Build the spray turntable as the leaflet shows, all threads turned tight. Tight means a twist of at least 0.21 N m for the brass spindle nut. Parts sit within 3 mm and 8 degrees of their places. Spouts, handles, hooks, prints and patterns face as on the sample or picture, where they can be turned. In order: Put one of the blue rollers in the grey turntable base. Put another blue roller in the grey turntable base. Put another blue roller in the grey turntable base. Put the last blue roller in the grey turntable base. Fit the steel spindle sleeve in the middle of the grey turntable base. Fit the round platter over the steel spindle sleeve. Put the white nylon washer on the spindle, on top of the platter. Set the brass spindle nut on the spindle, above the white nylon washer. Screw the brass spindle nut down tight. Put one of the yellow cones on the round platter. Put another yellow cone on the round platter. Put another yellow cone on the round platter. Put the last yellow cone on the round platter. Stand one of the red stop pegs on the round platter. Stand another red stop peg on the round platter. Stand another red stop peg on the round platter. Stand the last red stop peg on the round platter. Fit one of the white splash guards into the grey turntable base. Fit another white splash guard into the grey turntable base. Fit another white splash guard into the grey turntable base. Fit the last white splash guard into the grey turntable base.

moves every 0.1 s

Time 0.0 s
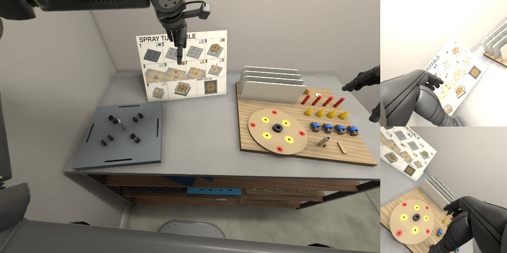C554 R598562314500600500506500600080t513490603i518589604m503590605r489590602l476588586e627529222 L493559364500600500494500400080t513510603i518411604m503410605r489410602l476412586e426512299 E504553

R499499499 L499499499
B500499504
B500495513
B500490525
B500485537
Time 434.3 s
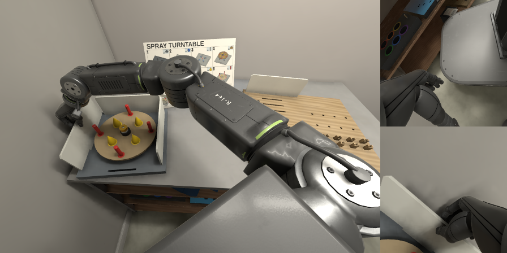C553 R399608332497600503400497493000t512533604i520545605m505546605r491536547l481536542e496555323 L440738207487589455475454415080t513510603i518411604m503410605r489410602l476412586e417619195 E468552

R505504504496500502500i495479488
R505506504497500503500
R505507502498500503500
hold
R503502499
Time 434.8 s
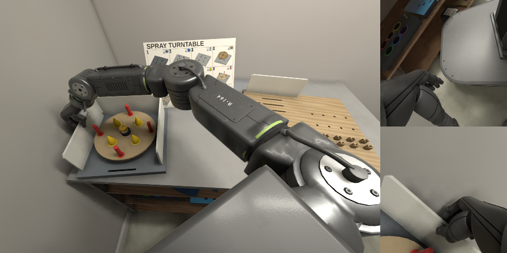C553 R400611334494600499400494493000t512533604i519545605m505546605r491536547l481536542e498558324 L440738207487589455475453415080t513510603i518411604m503410605r489410602l476412586e417619194 E468552

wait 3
Rt503519492i498489495m499490495
Rt500501500i500499500m500499500
Rt500499500i500501500m500501500
Rt500499500i500502500m501502500
Rt501499499i500502499m500502499
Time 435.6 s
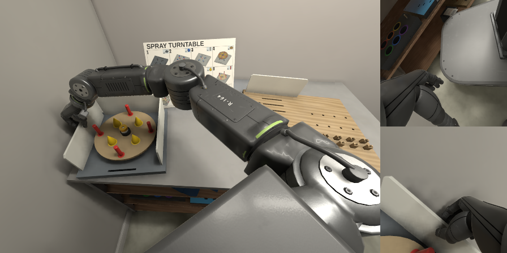C553 R400611334494600499400494493004t512531604i519547605m505548605r491536547l481536542e498558325 L440738207487589455475453415080t513510603i518411604m503410605r489410602l476412586e417619195 E468552

Rt501498500i500503500m500502500
Rt501495500i500505500m500505500r500499503l500499503
hold
Ri501503500r500498506l500499503
Rr500500503l501499504
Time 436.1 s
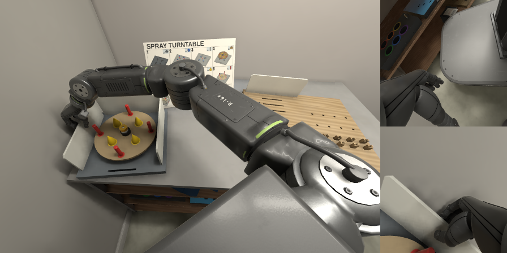C553 R400611334494600499400494493013t513526604i519552605m505552605r491535550l481535545e498558325 L440738207487589455475454415080t513510603i518411604m503410605r489410602l476412586e417619195 E468552

R501494499m501500500r500500503l501499503
R501484499
R507476501500501500500r500500502l500500501
R517473503500502500500l500500501
R532476506500505500500e533477520
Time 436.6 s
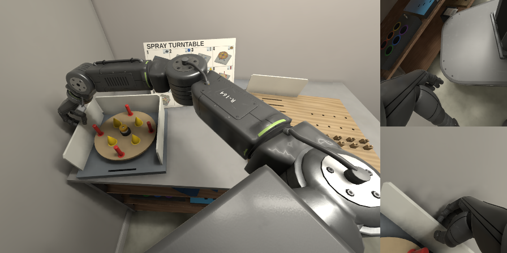C553 R402605334494600500400494494015t513526604i520553605m506553605r491535554l482534549e501555326 L440738207487589455475454415080t513510603i518411604m503410605r489410602l476412586e417619195 E468552

R549482509500508500500r500500501e549473525 Le499500500
R562487513499510500500e560473526
R569491516499513500500r500499501l501500501e565474522
R571493519499515499500
R571494521499516499500l500499501
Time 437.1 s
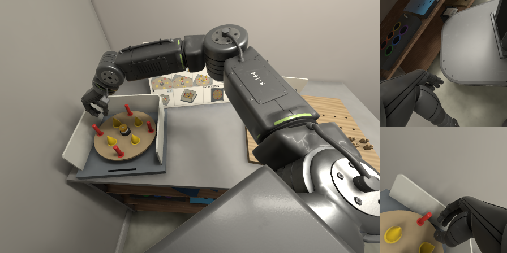C553 R424599340493600501401493508015t513526604i520553605m506553605r491534555l482533550e523543336 L440738207487588455475453415080t513510603i518411604m503410605r489410602l476412586e416618194 E468552

R570495523499516499500
R570495524499517499500
R570497524499517499500e563492499
R570497524500517499500
R569497524500517498500
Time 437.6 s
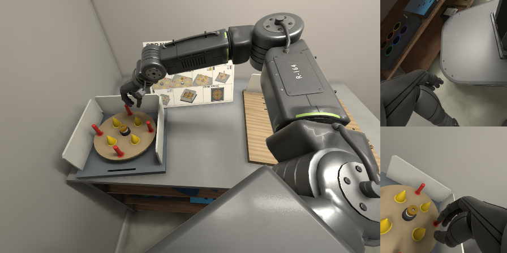C553 R449598349494600501405494529015t513526604i520553605m506553605r491534556l482533550e550539338 L440738207487588455475453415080t513510603i518411604m503410605r489410602l476412586e416618194 E468552

R569498524500518498500
R569498525499518498500
R569499525499518499500e556505482
R569499525499517499500
R569499524500517499500
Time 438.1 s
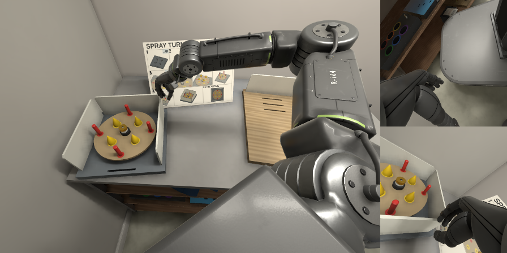C553 R479597361496600502416495554015t513526604i520553605m506553605r491534556l482533550e573541332 L440738207487588455475453415080t513510603i518411604m503410605r489410602l476412586e416618194 E468552

R569499524500517499500
R569499524500518499500
R569499525499518498500
R569499525499518498500
R569499525500517499500
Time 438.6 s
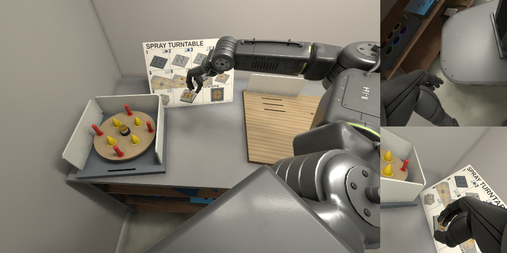C553 R504597371497600502430496571015t513526604i520553605m506553605r491534556l482533550e592547322 L439738207487588455475453415080t513510603i518411604m503410605r489410602l476412586e416618194 E468552

R569499524500517499500
R569500524500517499500
R569500524499517499500
R568500524499518499500
R568500524500518499500
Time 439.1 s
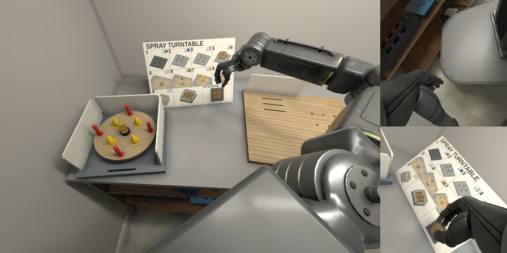C553 R534597383498600501451498587015t513526604i520553605m506553605r491534556l482533550e602553311 L439738207487588455475453415080t513510603i518411604m503410605r489410602l476412586e416618195 E468552

R568500524500518499500
R568500523500517499500
R568500523500517499500
R568501523500517499500
R568501524500517499500e502504497
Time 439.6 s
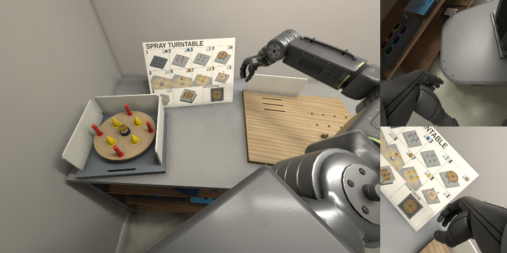C553 R562597393499600501473498596015t513526604i520553605m506553605r491534556l482533550e607555306 L439738207487588455475453415080t513510603i518411604m503410605r489410602l476412586e416618195 E468552

R568501524500518499500 Le500500500
R568501524500518499500
R568502524500518499500
R567504524500517499500
R567505524500517499500
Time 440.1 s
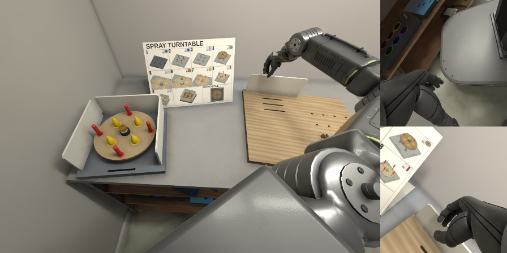C553 R589599404499600500497500600015t513526604i520553605m506553605r491534556l482533550e605554307 L439738207487588455475453415080t513510603i518411604m503410605r489410602l476412586e415618195 E468552

R560507522500515499500
R549510518500513499500
R534509512500509499500
R519506506e491495510 Le500499500
hold
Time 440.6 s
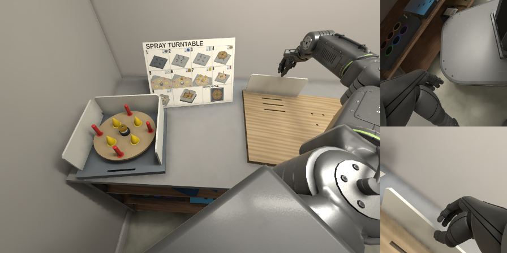C553 R607603411499600499513501599015t513526604i520553605m506553605r491534556l482533550e600553314 L439738207487588455475453415080t513510603i518411604m503410605r489410602l476412586e415618194 E468552

R502499500501501499500
hold
hold
hold
R498509500
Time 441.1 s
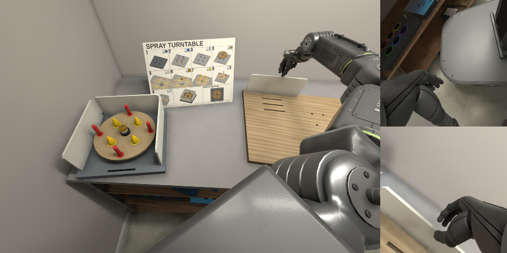C553 R609603411500600500514500599015t513526604i520553605m506553605r491534556l482533550e600552314 L439738207487588455475453415080t513510603i518411604m503410605r489410602l476412586e416619194 E468552

R497519501
R498526501
R499526500501500499500
R499518499
hold
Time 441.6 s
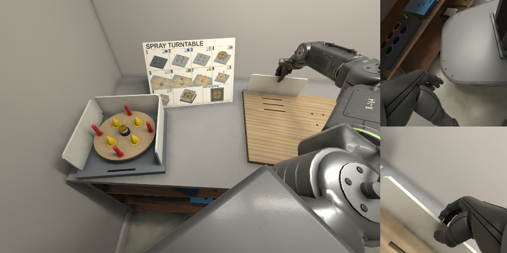C553 R608612412501600500514500599015t513526604i520553605m506553605r491534556l482533550e598553316 L439738207487588455475453415080t513510603i518411604m503410605r489410602l476412586e416619194 E468552

hold
hold
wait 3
R498498498
hold
hold
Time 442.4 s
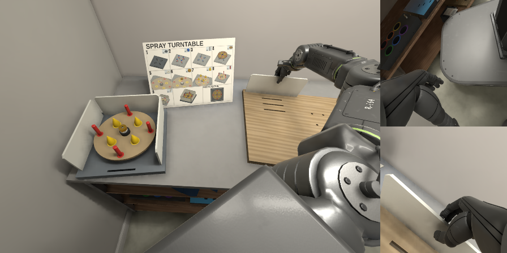C553 R608613412501600500514500599015t513526604i520553605m506553605r491534556l482533550e598553316 L439738207487588455475453415080t513510603i518411604m503410605r489410602l476412586e416619194 E468552

R499499498
hold
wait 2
Rt500504500i500496500m500495500
hold
Rt500504500i500496500m500495500
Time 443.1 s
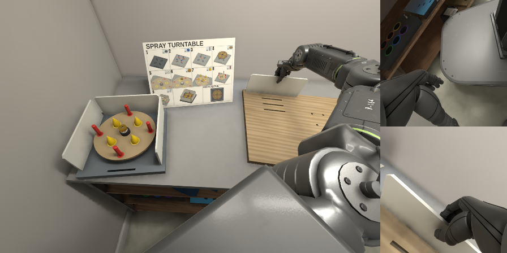C553 R607613412501600500514500599009t513528604i520550605m506549605r491534556l482533550e598553316 L439738207487588455475453415080t513510603i518411604m503410605r489410602l476412586e416619194 E468552

Rt500504500i500496500m500495500
Ri500496500m500495500
Rt500500501i500496500m500499500
Rt500499500i500495500
Rt500506498i499496499m499496498
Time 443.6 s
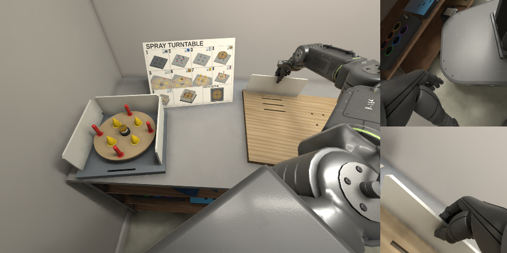C553 R607613412501600500514499599004t513529605i521545606m506546605r491534556l482533550e598553316 L439738207487588455475453415080t513510603i518411604m503410605r489410602l476412586e416619195 E468552

Rt502523490i497492496m499489494r500500498l501501498
Rt505536480i496486492m498483490
R500495499t506539475i496482490m497481488r500500497l501500498
R500489498l501500498
R499482498t506537476r500500498
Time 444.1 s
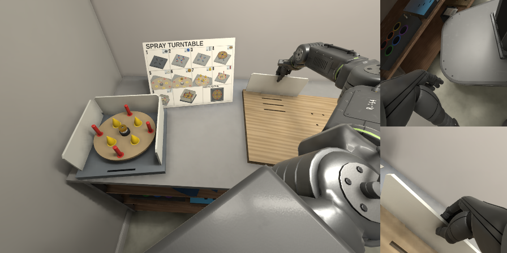C553 R608611412501600500514499599000t512532604i519545605m506545605r491534553l483533547e598553315 L439738207487588455475453415080t513510603i518411604m503410605r489410602l476412586e416619194 E468552

R499478498r500500498l500500498
R497471498r500500498l500500498
R494459497
R485450496r500500498l500500498
R474443493500499500500
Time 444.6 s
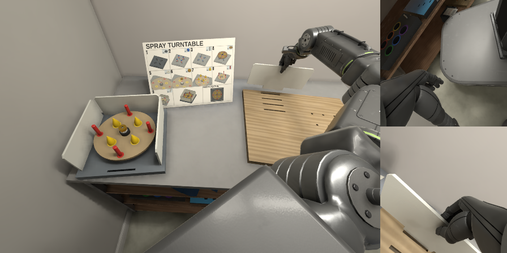C553 R604597411500600500514499599000t512532604i519545605m506545605r492533550l482533545e600552313 L439738207487588455475453415080t513510603i518411604m503410605r489410602l476412586e415619194 E468552

R462443490
R452447486500498500500t506536477m497480487r500501498l500501499
R444454484
R438461481500498500500
R435468479500498500500
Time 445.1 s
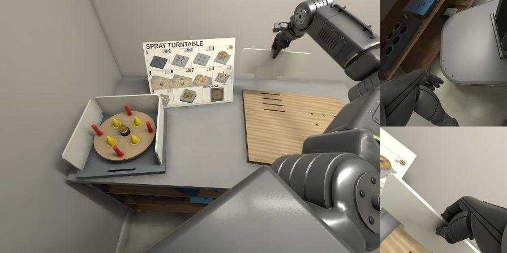C553 R587580407501600501512499599000t512532604i519545605m506544605r492534548l482534543e602551311 L439738207487588455475453415080t513510603i518411604m503410605r489410602l476412586e416619194 E468552

R433473476500497500500
R432478474500497501500
R431481472500497501500
R430484470500497501500e491488508
R430487468500497500500e490478508 Le502499501
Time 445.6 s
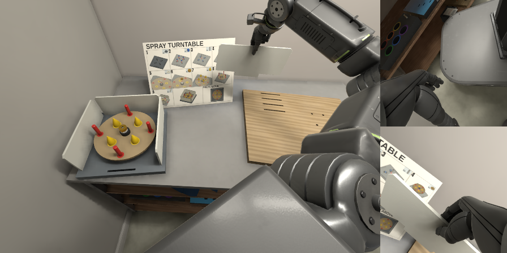C553 R557570395500600502509498600000t512532604i519545605m506544605r492534548l482534543e601549313 L439738207487588455475453415080t513510603i518411604m503410605r489410602l476412586e416619194 E468552

R431489466500497500500e489469507
R434491464500497500500e487463506
R436492462e484463507
R437494461499498500500e479462509
R437495460499497501500e475462510
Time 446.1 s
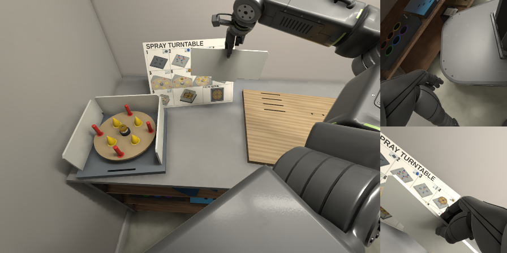C553 R531567381501600503505497600000t513532604i519545605m506544605r492534548l482534543e595535317 L439738207487588455475453415080t513510603i518411604m503410605r489410602l476412586e416618195 E468552

R436497458e470462511
R437498457499497501500e466462511
R437498455499497500500e462463511
R438498454499497500500e457463510
R439499453499497500500e452460506
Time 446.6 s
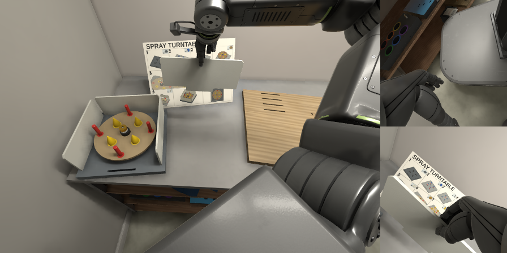C553 R506565364501600503501497600000t513532604i519545605m506544605r492534548l482534543e581520321 L440738207487588455475453415080t513510603i518411604m503410605r489410602l476412586e416619195 E468552

R440499452499497501500e447455499
R441499451499497501500e442451492
R443498450e440456489
R444498448499498500500e438459485
R444499448499498500500e436464480
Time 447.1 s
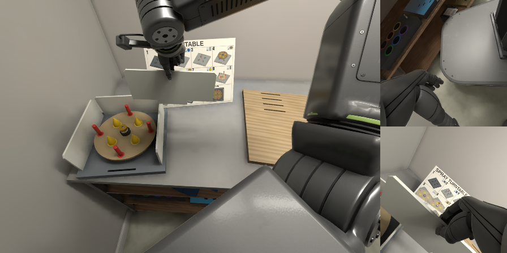C553 R483565344501600503498497600000t513532604i519545605m506544605r492534548l482534543e559502318 L440738207487588455475453415080t513510603i518411604m503410605r489410602l476412586e416619195 E468552

R445500447500497500500e436470479
R446502446e437478479
R447505445499497501500e436479472
R448509445e436484470
R449513445499498501500t504536477m498480486r500501499l500501499e437491471
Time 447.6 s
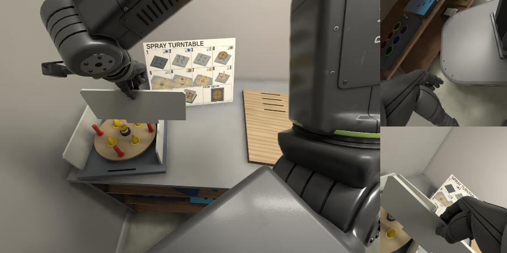C553 R461566323501600504495496600000t513532604i519545605m506544605r492534548l482534543e534491307 L440738207487589455475453415080t513510603i518411604m503410605r489410602l476412586e416619195 E468552

R451518445499498501500e438500474
R454526446499498500500e438508478
R457534449499498500500e439520490
R461543453499498501500e441535503
R468551463499498501500e446548517
